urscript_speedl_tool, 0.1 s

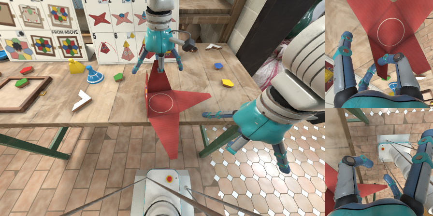R 185 269 94, 3 100 -3, -73 1 -68, 36, tips 0 -25 111, 96 0 109, 0 25 111, -92 0 112. L -10 228 319, -1 100 1, 17 1 -99, 0, tips 0 5 111, 75 0 122, 0 -5 110, -85 0 118. Base. Head 0 55. Camera 1160, 0 82 57, 100 0 0

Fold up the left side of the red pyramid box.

speedl(in_tool([0.000, 0.000, 0.000, 0.00, 0.00, 0.00]), a=5) # right
rq_move(182) # right
set_thumb([0.000, 0.000, 0.000]) # right
set_index([0.000, 0.000, 0.000]) # right
set_middle([0.000, 0.000, 0.000]) # right
set_ring([0.000, 0.000, 0.000]) # right
speedl(in_tool([0.025, 0.003, 0.000, 0.01, 0.01, 0.71]), a=5) # left
rq_move(255) # left
set_thumb([0.000, 0.000, 0.000]) # left
set_index([0.000, 0.000, 0.000]) # left
set_middle([0.000, 0.000, 0.000]) # left
set_ring([0.000, 0.000, 0.000]) # left
set_base([0.000, 0.000, 0.00])
set_head([0.00, 0.00])
